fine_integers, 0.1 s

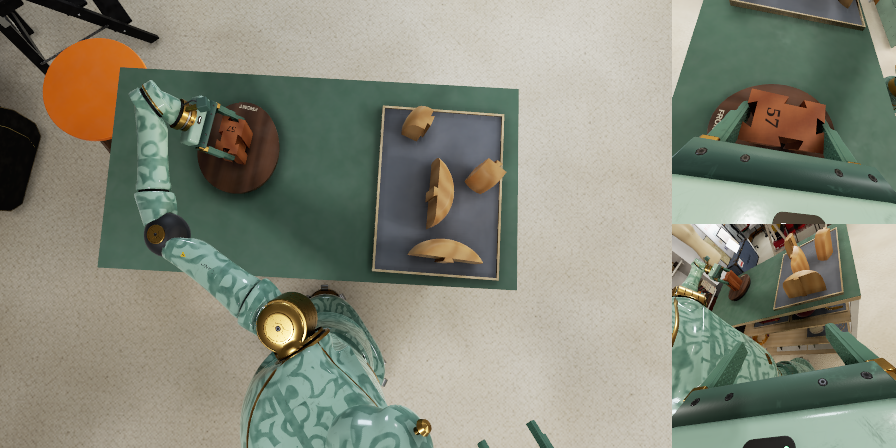R 324 -178 287, 13 84 -52, 89 -33 -31, 110. L 175 688 115, 50 -50 -70, -71 -71 0, 88. Base. Camera 207 276 1171, 6 9 -99, 84 -54 1
32420,-17789,28668,-19324,-11027,-7804,11000,17485,68784,11524,24526,-10166,10259,8787,0,0,0

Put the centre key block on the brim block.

32440,-17780,28664,-19323,-11027,-7805,11000,17508,68796,11385,24527,-10163,10256,10987,5,-12,-6
